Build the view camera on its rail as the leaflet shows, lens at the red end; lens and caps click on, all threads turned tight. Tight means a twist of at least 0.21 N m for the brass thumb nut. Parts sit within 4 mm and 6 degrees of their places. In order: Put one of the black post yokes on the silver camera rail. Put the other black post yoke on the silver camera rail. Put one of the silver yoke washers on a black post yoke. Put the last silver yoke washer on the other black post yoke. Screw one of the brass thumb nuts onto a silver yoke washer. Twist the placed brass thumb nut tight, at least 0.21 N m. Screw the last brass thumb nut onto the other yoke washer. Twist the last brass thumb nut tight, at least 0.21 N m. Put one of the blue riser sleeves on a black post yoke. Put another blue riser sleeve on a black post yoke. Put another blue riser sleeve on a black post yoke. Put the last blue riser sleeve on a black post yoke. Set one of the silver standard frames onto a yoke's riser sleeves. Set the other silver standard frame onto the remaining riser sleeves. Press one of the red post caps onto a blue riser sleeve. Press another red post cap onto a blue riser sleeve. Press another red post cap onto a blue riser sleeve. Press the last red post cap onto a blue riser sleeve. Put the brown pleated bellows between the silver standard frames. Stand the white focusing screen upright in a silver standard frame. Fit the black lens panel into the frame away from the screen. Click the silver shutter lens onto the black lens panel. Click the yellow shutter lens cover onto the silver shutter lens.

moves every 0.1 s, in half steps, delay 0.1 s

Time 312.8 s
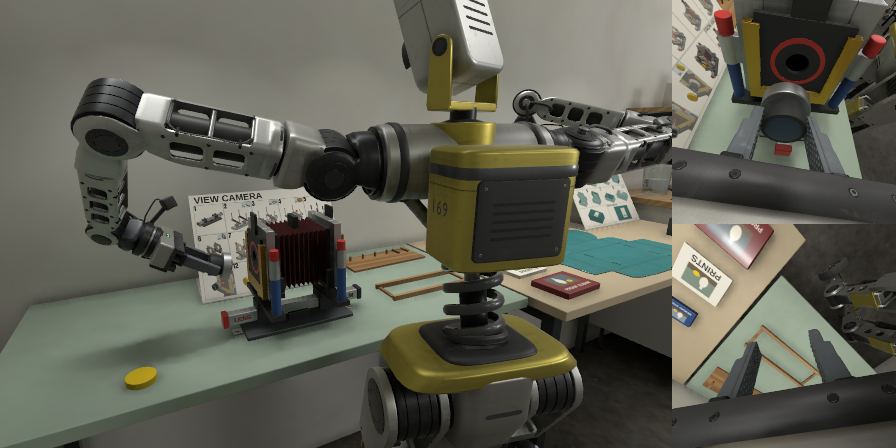C514 R617543491500600500486500401054e674509453 L438573446580547537539505408044e427499383

L538494512500498487500
hold
L502498501
hold
hold
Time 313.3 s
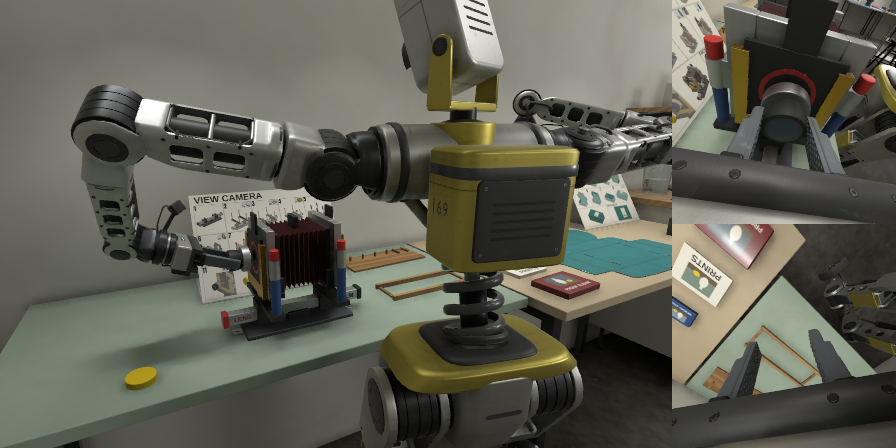C514 R617543491500600500486500401054e674509453 L446571448585535540543500410044e426500384

L506502502
L509502504501500498500
L513502505
L512500507
L512498507
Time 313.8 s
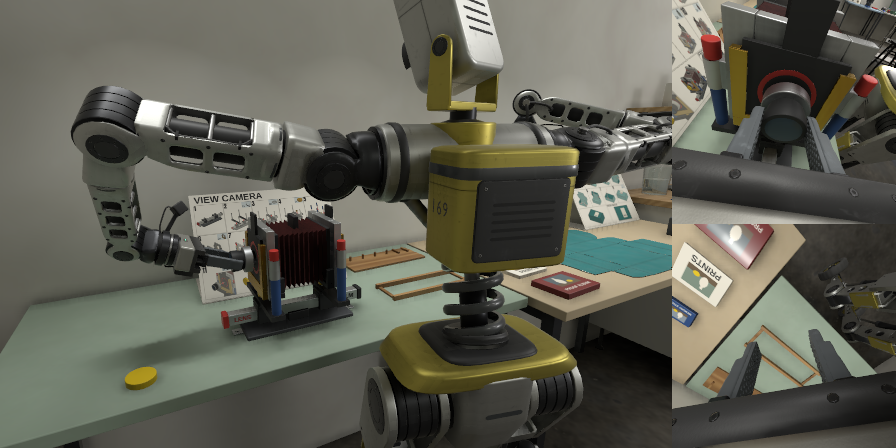C514 R617543491500600500486500401054e674509453 L448572449585534540543500410044e426501384

L513498505
L507500503
L504500501
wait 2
L511502504
L518502509501500498500
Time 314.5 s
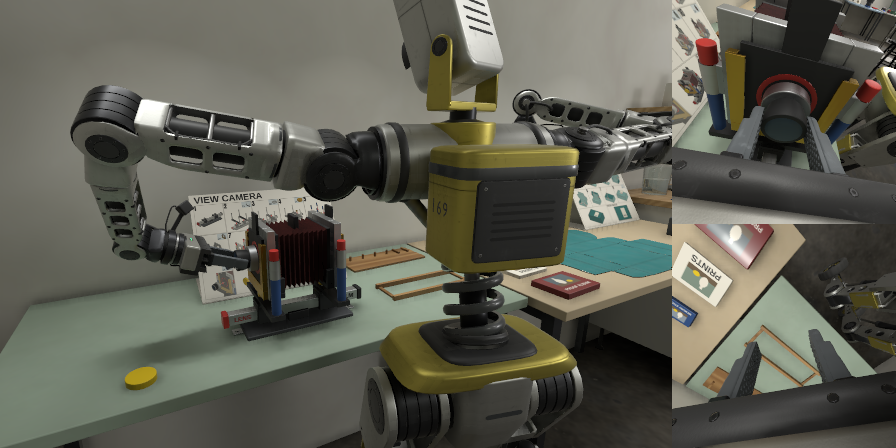C514 R617543491500600500486500401054e674509453 L450572450585534540543500410044e426501384

L526504512
L532504516501500496500
hold
L527506512
L512504507500500500500
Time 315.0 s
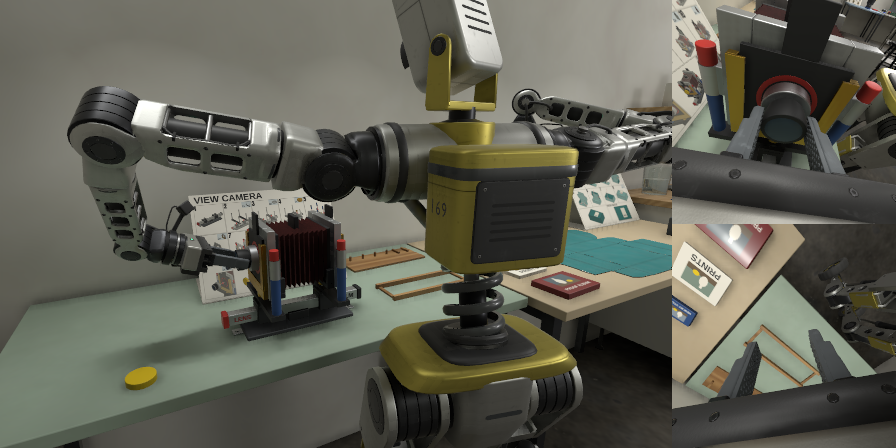C514 R616543491500600500486500401054e674509453 L451571450585533541543500410045e426501383

L498502499
L491500496499500502500
L487500495
L488500493
R498500499
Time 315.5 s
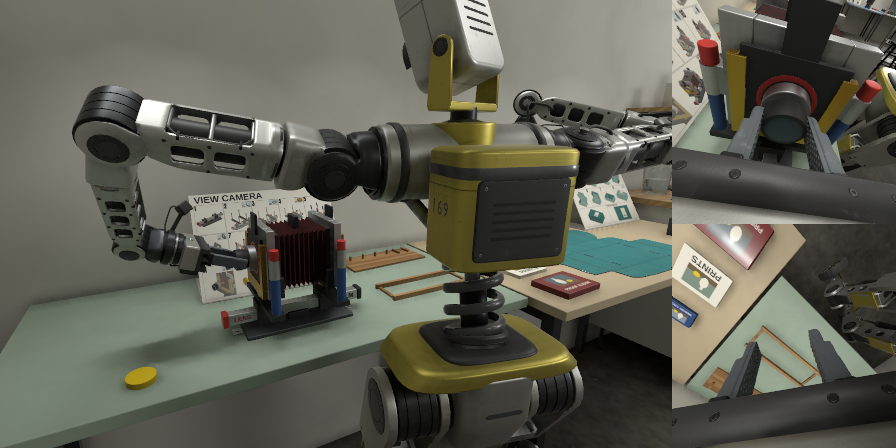C514 R617543491500600500486500401054e675509453 L450571450585533541543500410044e426501384

hold
hold
L491500495499500502526
hold
L496500499
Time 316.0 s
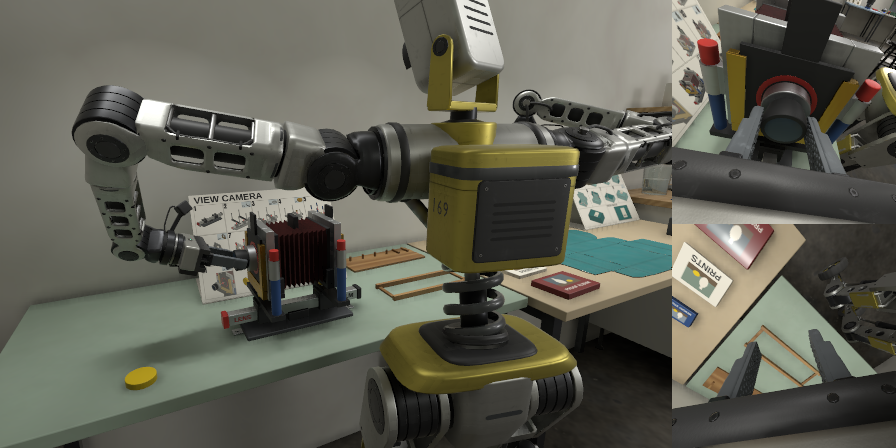C514 R617543491500600500486500401054e674509454 L449571449585534541543500410059e426500384

R502500501
L498498499
L475490486
L448484474497498501500
L425486455488492510500
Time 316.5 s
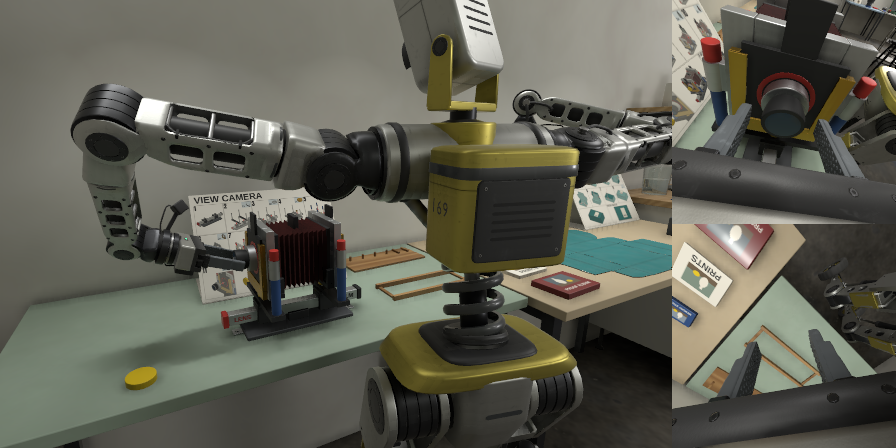C514 R617543491500600500486500401054e674509453 L446571448585534541543500410070e427500383

L413498435477484521500
L414518416465472532500
L420542401455462539500
L428560396453456544500
L436572397453454544500
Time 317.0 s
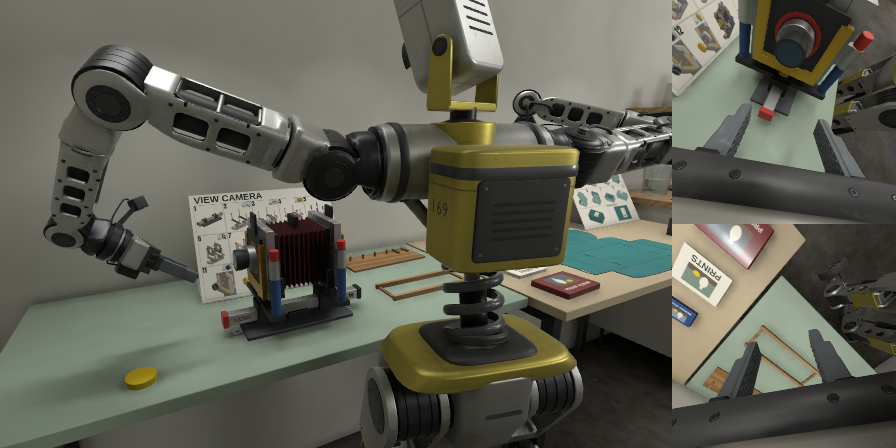C514 R617543491500600500486500401054e674509453 L425573429565562544562490422070e432487380

L445582402458454544500
L451590413462456544500
L469588441473466533500
L483578470484480520500
L495548490492492510500
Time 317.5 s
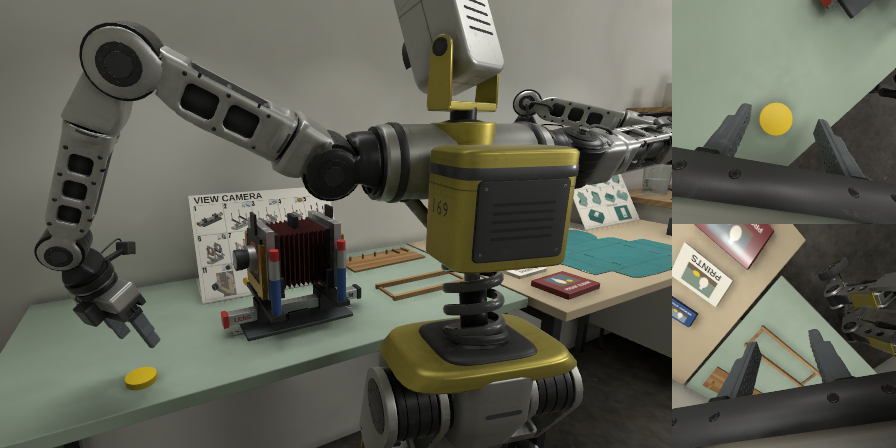C514 R617543491500600500486500401054e674509453 L411595406519592533590497456070e435481379

L499516497
hold
hold
L500528504
L501552509
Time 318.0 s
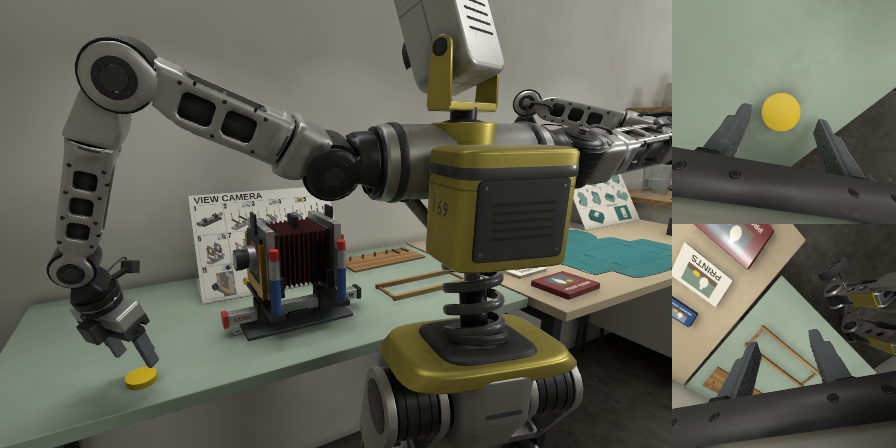C514 R617543491500600500486500401054e674509453 L410601404514594531591500459070e433485379

L501554509503500499500
L500538506
L501520503
hold
hold
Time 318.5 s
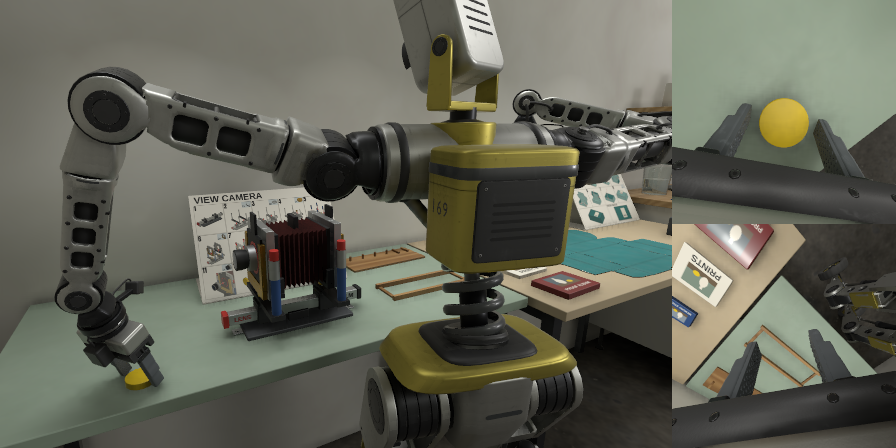C514 R617543491500600500486500401054e674509453 L410612406514594532591500459070e429494380

hold
L500500500500500500460
L500500500500500500460
L500500500500500500460
L500500500500500500490
L502484501501500498490e504482508
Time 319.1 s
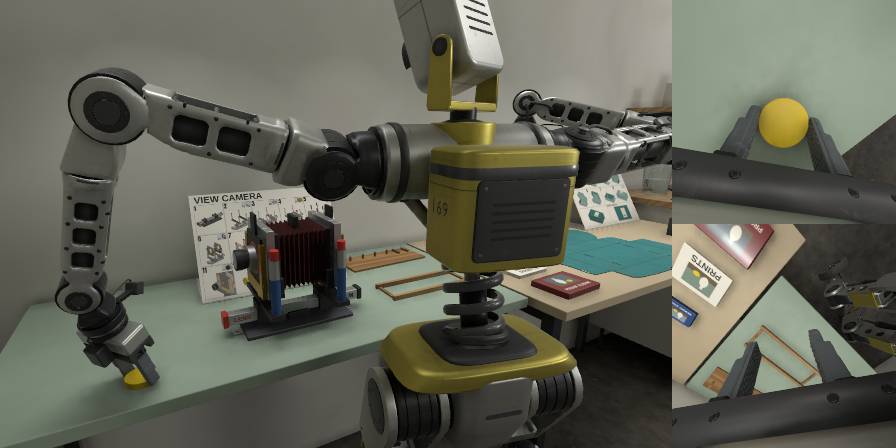C514 R617543491500600500486500401054e674509453 L410612406514594532591500459052e429494380

L502454501500498496490
L505432508501488481500
L516422521504472456500
L522426532504460438500
L527434542501458430500
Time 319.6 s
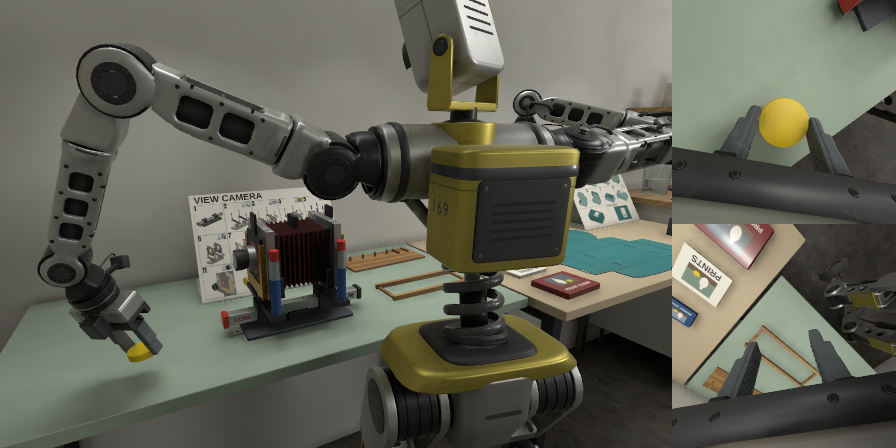C514 R617543491500600500486500401054e674509453 L413597409529589536594480472052e431486382

L532442552497458428500
L535448560494458430500
L536452565494460430500
L538454570493460429500
L540454570493462429500
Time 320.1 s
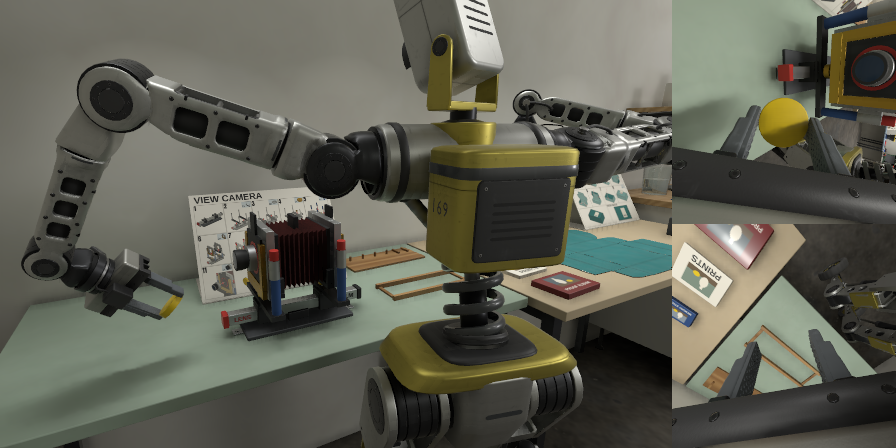C514 R617543491500600500486500401054e674509453 L421582424562559551565425507052e429490387

L542456569493464427500
L551460568496468426500
L560466567496474426500
L561474559498482442500
L555486542500490466500
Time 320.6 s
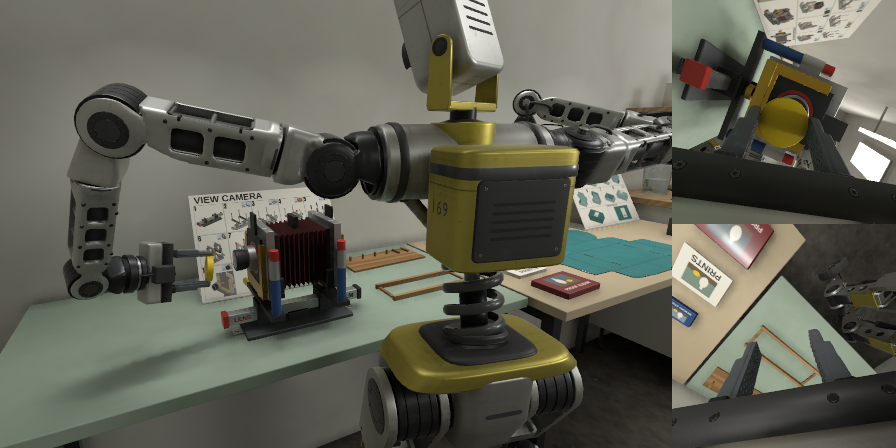C514 R617543491500600500486500401054e674509453 L435572443571516569499403523052e426498387

L538496523499496485500
L516498508
L504500501
hold
hold
L504502501499500502500
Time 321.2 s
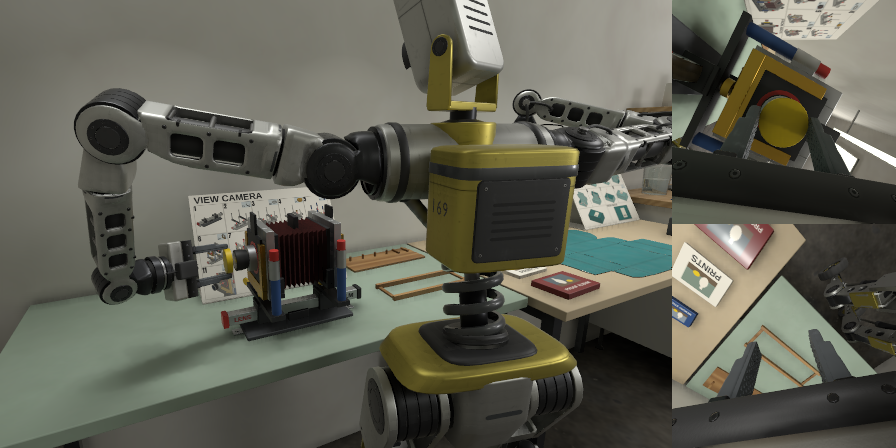C514 R617543491500600500486500401054e674509453 L442570447570508571488403523052e426500387

L509504504499498502500
L515502506
L514500508
L514500508
L512500507
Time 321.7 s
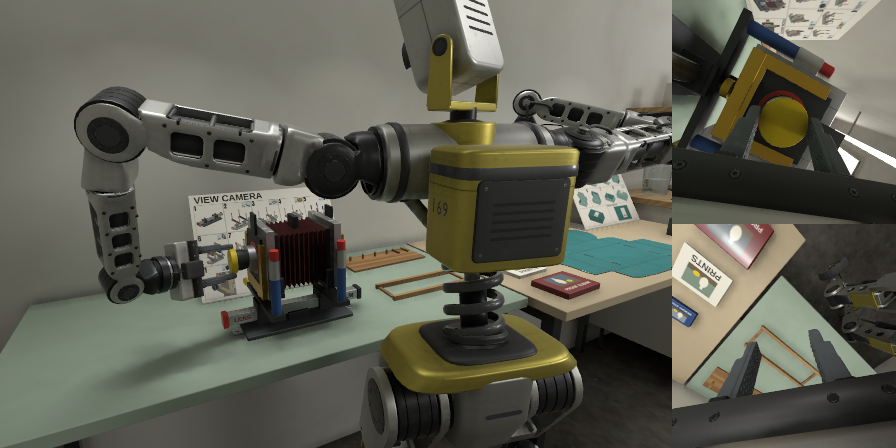C514 R617543491500600500486500401054e674509453 L445571448570509571489403523052e426500387

L507500503
L504500501
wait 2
L509500505
L514500508
L517500511500502500500
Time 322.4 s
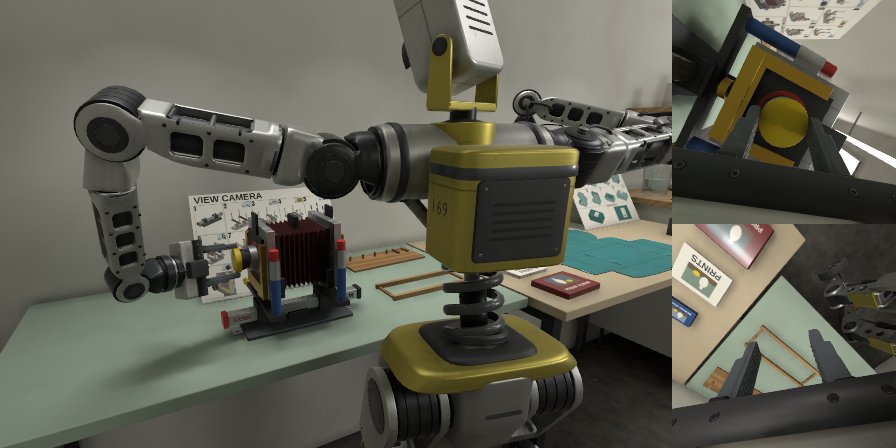C514 R617543491500600500486500401054e674509453 L446571449569509571489403523052e426499387

L520502514
hold
L517502511
L509502505
L498500499500500500500
